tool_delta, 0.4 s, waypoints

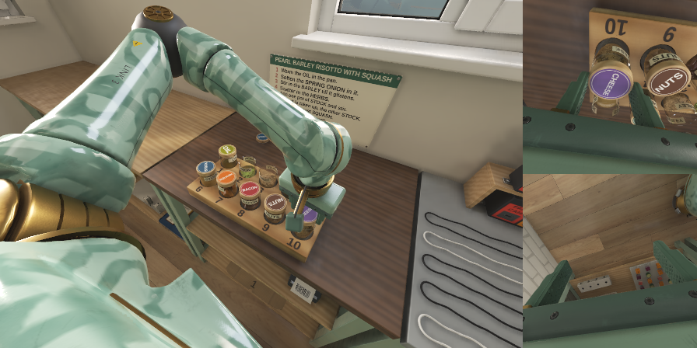R 422 584 -519, 1 100 0, -77 1 64, 110. L 104 371 251, 14 98 17, -78 0 63, 54. Base. Head 40 45. Camera 1313, 0 71 71, 100 0 0

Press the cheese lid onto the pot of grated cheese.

R500500500 L504500516500500500486 B500500500
